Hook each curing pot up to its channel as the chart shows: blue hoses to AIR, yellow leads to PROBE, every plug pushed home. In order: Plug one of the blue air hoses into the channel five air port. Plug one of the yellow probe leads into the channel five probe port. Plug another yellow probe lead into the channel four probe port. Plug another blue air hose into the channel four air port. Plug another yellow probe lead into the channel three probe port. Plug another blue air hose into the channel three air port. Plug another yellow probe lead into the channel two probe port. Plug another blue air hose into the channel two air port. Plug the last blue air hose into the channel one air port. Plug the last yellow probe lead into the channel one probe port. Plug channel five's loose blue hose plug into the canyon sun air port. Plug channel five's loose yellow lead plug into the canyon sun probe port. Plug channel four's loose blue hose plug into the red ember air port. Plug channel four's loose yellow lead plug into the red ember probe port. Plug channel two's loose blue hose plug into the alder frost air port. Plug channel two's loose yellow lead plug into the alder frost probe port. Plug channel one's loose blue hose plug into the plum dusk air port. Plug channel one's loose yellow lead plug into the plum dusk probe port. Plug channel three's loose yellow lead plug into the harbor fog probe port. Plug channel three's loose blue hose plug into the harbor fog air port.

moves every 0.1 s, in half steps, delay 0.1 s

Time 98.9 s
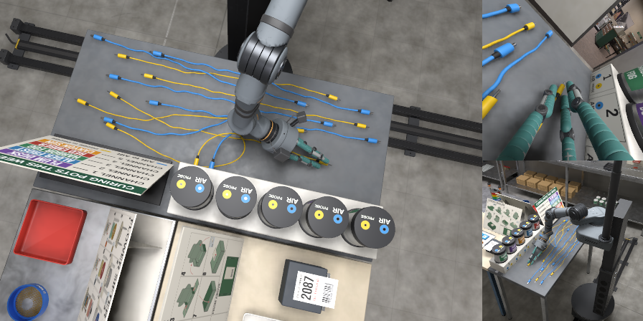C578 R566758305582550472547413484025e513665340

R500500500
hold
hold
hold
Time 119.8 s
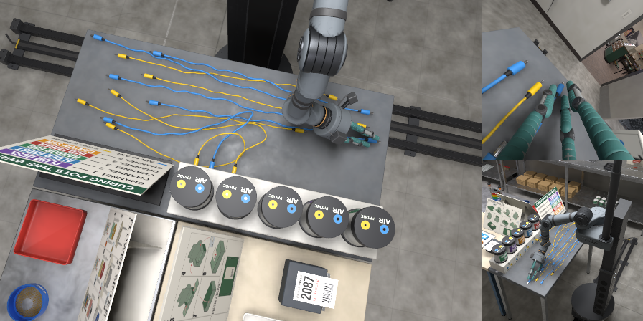C578 R606757323585550485549413492027e544662343

R502508501
R502510499
R502510499
R500500500
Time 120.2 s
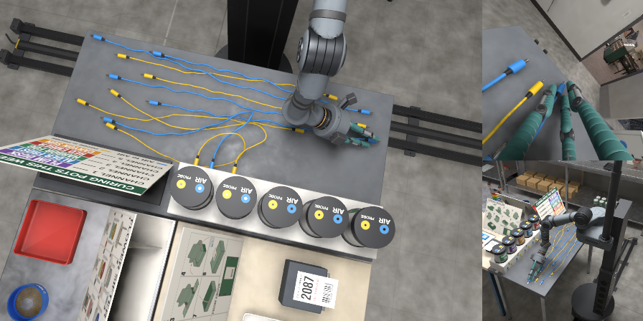C578 R606758323586549485549413492026e544663343

hold
hold
hold
hold
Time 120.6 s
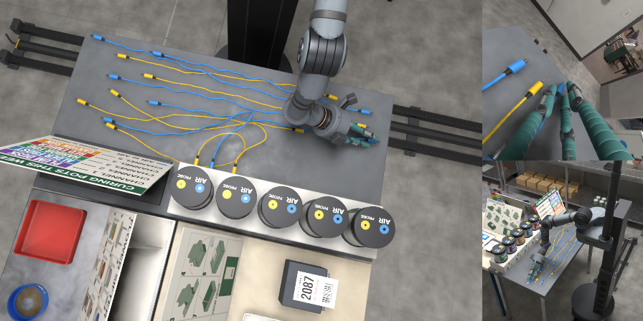C578 R606758323585550485549413492027e544663343

hold
R500502500
R500506500500500500474
R500508500
R500510500
hold
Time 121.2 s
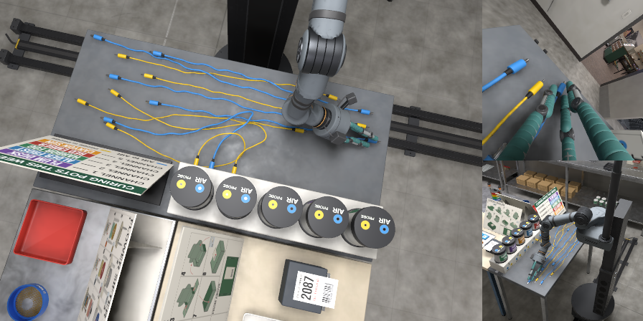C578 R606758323586550485549413492019e544663343

R502508501
hold
hold
hold
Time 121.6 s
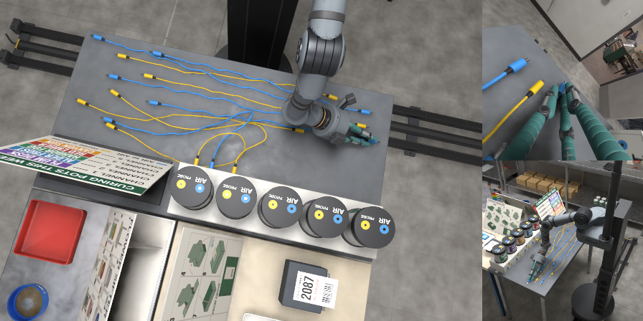C578 R606758323586549485549413492018e544664343

hold
hold
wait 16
R502496501
R502484499503502503500
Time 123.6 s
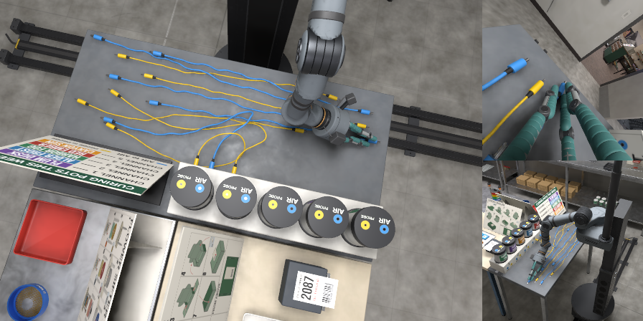C578 R606758323586550485549413492018e544663343

R499468491501508502500
R494458486502514501500
R491454474500522500500
R489458467500530500500
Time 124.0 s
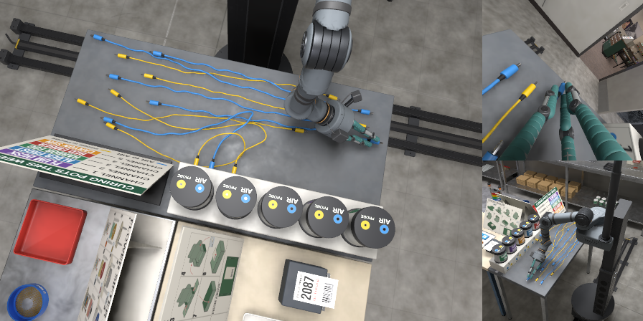C578 R605750320583551477549414486018e545653343

R486464462500534500500
R483468461500536500500
R481470461498538499500
R480472463498540499500
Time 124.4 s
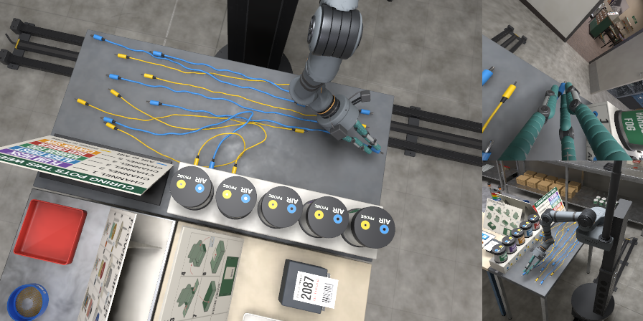C578 R601742311573552456544414473018e548645346

R475474467500540500500
R467476471500538500500
R461480476498538499500
R456484478498540499500
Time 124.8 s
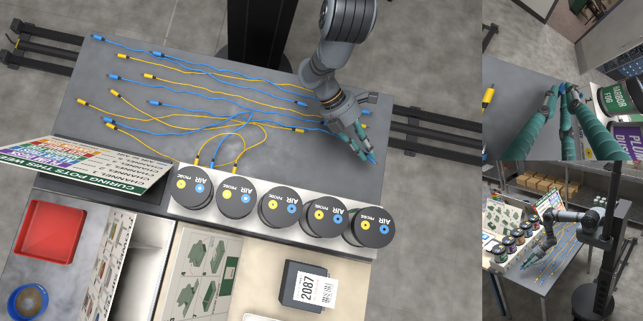C578 R594737305558551437534414462018e552640351

R454484480498540501500
R454484480499538502500
R454486480500538500500
R452486479500540500500
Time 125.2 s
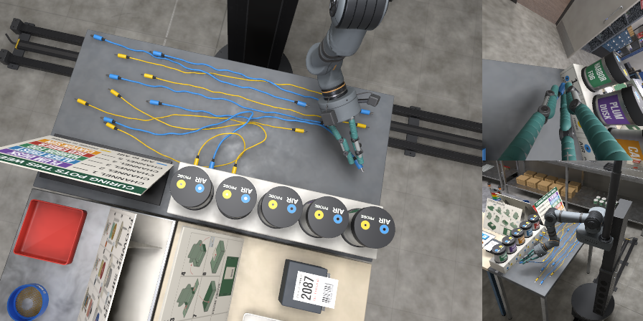C578 R584733301538551423522414454018e557637356

R451486481499540502500
R448486486499538502500
R437492493499534502500
R425500500499530502500
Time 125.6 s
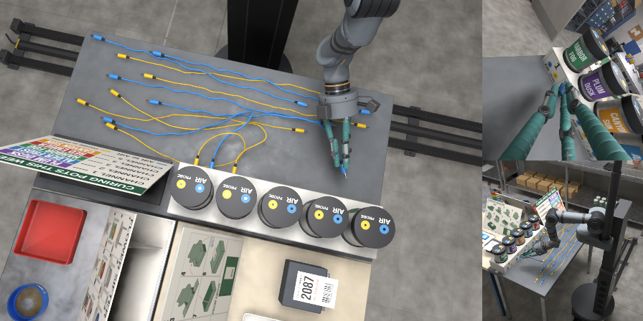C578 R572731298515551416510414449018e562634359

R410506508498526499500
R401512516498520499500
R395514520500518500500
R393516522500518500500e416526447
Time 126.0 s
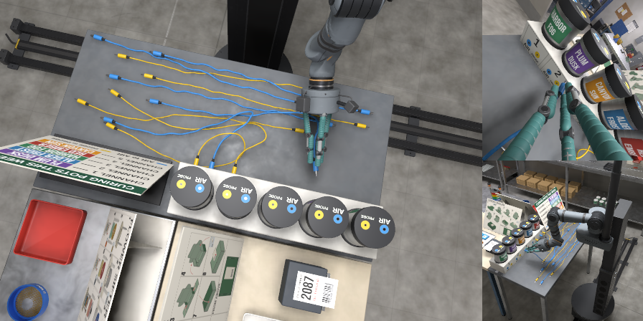C578 R551733301501551414501414449018e551637359

R393516522500516500500e403530454
R393518515500516500500e401526488
R395518520500516500500
R401518522500516500500
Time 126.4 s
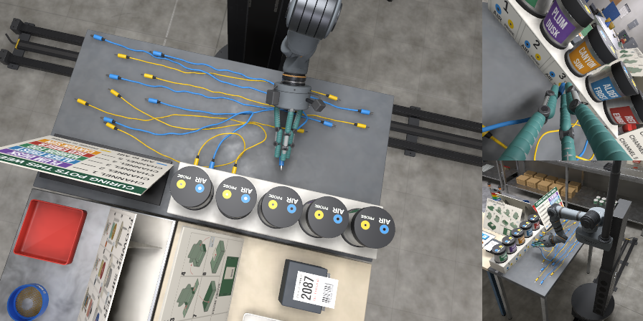C578 R528736306490551415495414449018e530642354

R420532509500512500500
R439542494500508500500
R462546486500506500500
R484544485
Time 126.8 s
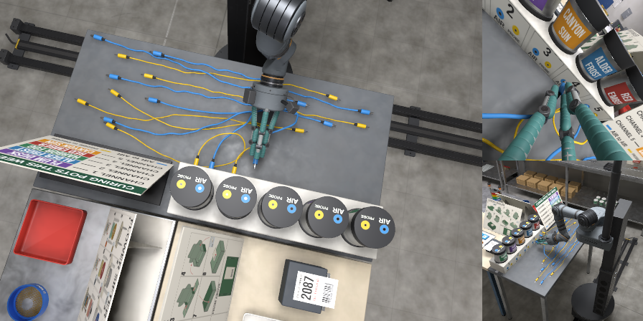C578 R514745306484550415491414450018e519650356

R496536486
R499524489502500501500
R500510494
hold
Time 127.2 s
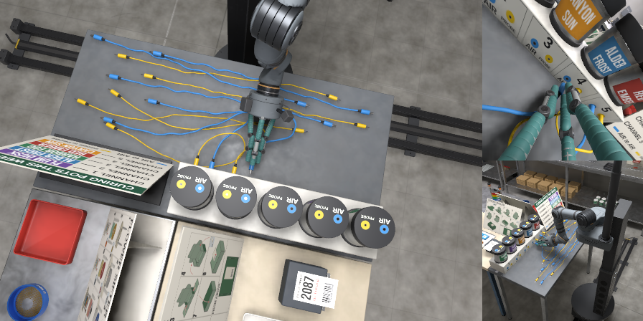C578 R514750303483551415491414450018e520655355

hold
hold
hold
hold
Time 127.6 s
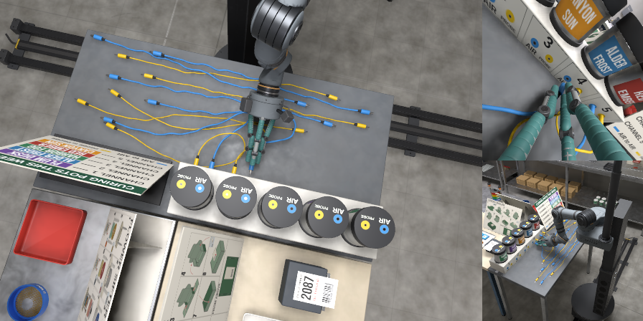C578 R514750303483551416491414450018e520655355

hold
hold
hold
hold
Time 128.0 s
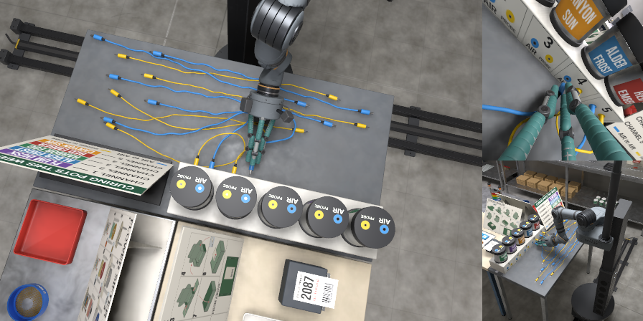C578 R514750303483551415491414450018e520655355

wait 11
R498504493
R494508486498502501500
R495506484
R497502489
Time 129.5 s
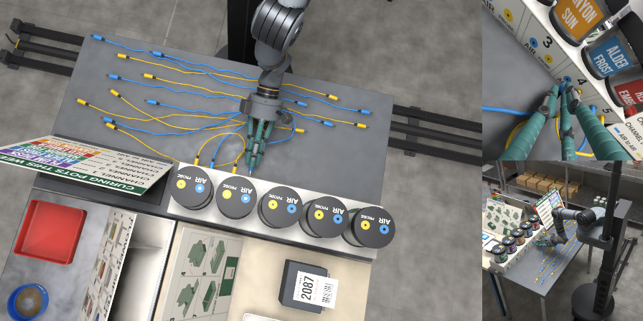C578 R513751301483550415491413451018e521657355

R498500493
R498498493
R498498493
R498500493
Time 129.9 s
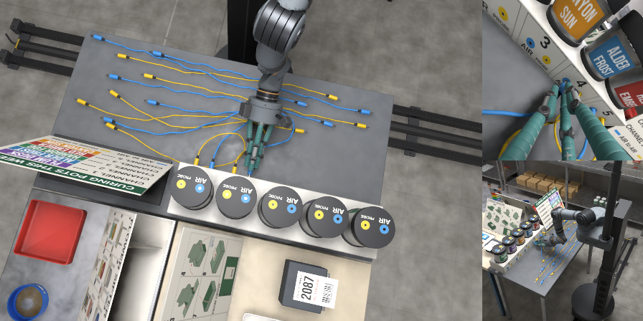C578 R513751299482550415491413451018e521656354

R500500494
R498500493
hold
R500500494
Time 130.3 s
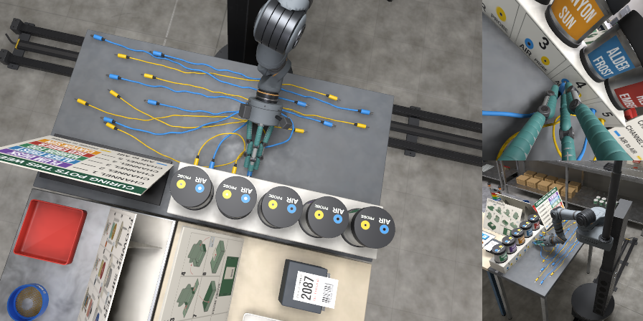C578 R512751299482550415491413451018e521656353

hold
hold
hold
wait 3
R498498487
